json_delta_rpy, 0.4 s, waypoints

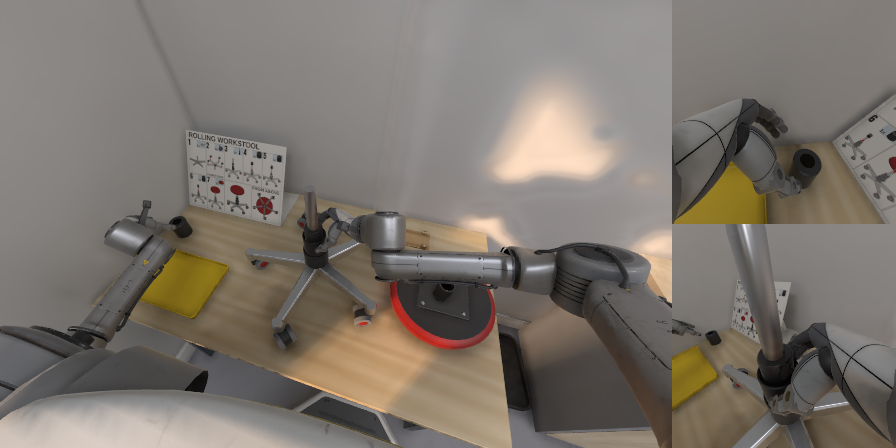R 522 194 880, -25 60 -76, 91 41 2, 58, tips 13 14 134, 26 88 135, 7 87 135, -11 46 60. L 492 747 794, 66 5 -75, 7 -100 0, 77, tips 11 -5 134, 26 -98 135, 7 -97 135, -11 -44 72. Base. Head 16 49. Camera 130 25 1424, 63 18 -75, 28 -96 0

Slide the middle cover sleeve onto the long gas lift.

{"right": {"position": {"x": -0.4, "y": -0.1, "z": 0.5}, "rotation": {"roll": 0.1, "pitch": -0.2, "yaw": 0.0}, "grip": 0.41, "thumb": {"thumb_x": -2.0, "thumb_y": 23.1, "thumb_z": -3.0}, "index": {"index_x": -1.3, "index_y": -11.3, "index_z": -1.2}, "middle": {"middle_x": -1.0, "middle_y": -11.3, "middle_z": -2.3}, "ring": {"ring_x": 0.0, "ring_y": -0.2, "ring_z": 0.4}}, "left": {"position": {"x": -0.1, "y": 0.2, "z": -0.3}, "index": {"index_x": 0.0, "index_y": 0.3, "index_z": 0.0}, "middle": {"middle_x": 0.0, "middle_y": 0.4, "middle_z": 0.0}, "ring": {"ring_x": 0.0, "ring_y": 0.0, "ring_z": -0.4}}, "base": {"forward": 0.1, "left": -0.1, "turn_left": 0.0}}
